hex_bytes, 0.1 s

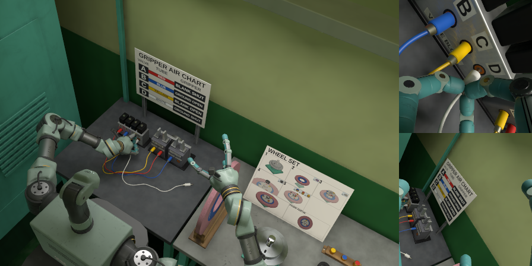R 148 1046 777, -29 7 95, 94 -13 30, 142, tips 0 -82 147, 71 41 147, -71 41 147. L -187 1586 1221, 39 64 66, 33 -77 55, 4, tips 0 8 129, 11 -4 133, -11 -4 133. Base. Camera 1637, 7 77 64, 100 -9 0

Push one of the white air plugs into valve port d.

800800800800800800000800800800800800800800800800800822821800800800FFF800800800800800800800800800800800800
